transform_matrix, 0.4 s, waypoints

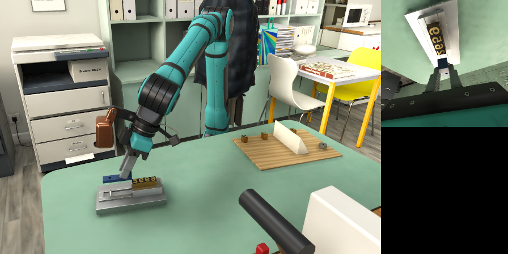R 393 -654 912, -18 -40 -90, 91 -41 0, 21. Camera 1015 -931 1353, -71 56 -43, 62 79 1
matrix: 0.368 0.912 -0.181 0.393 0.822 -0.410 -0.396 -0.654 -0.435 -0.003 -0.900 0.912; gripper: 0.021

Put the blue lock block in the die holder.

matrix: 0.366 0.913 -0.182 0.391 0.820 -0.409 -0.400 -0.660 -0.439 -0.003 -0.898 0.893; gripper: 0.012
